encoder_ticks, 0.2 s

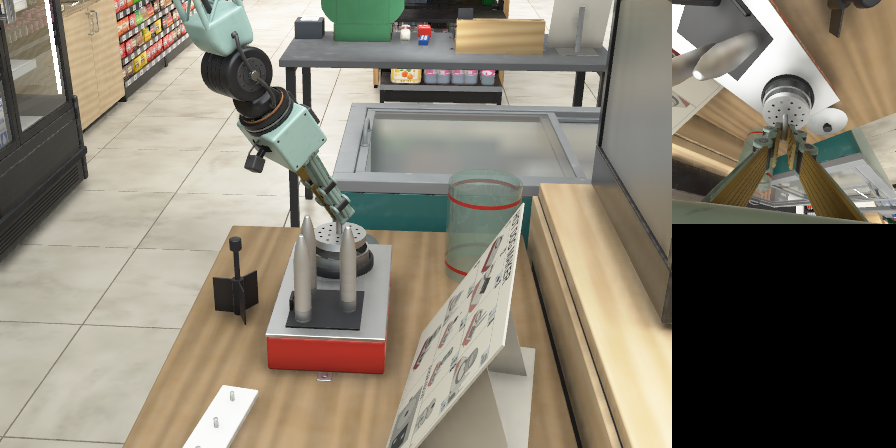R joints 53 38 122 -6 -14 4, 537 -656 181, 36 -43 -83, 77 64 0, 11. Torso joints 151. Camera -834 -767 774, 91 8 -41, 8 -100 -1
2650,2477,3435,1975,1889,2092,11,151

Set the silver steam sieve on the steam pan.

2650,2479,3435,1974,1889,2092,0,151
